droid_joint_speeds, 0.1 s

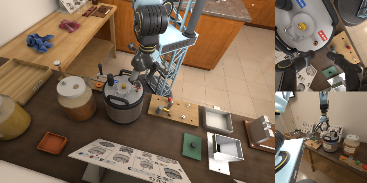R joints -6 29 55 117 -30 50 -112, 411 430 284, -1 1 -100, -99 -17 1, 28, tips 0 -27 176, 30 124 157, 0 25 178, -30 124 157. Torso joints 559. Base. Camera 665 782 763, -34 -51 -79, -88 47 7

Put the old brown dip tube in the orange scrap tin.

[0.04, 0.06, -0.06, 0.02, -0.07, -0.11, -0.05, 0.81, 0.000, 0.000, 0.000, 0.000, 0.000, 0.000, 0.000, 0.000, 0.000, 0.000, 0.000, 0.000, 0.000, 0.000, 0.000, 0.00]
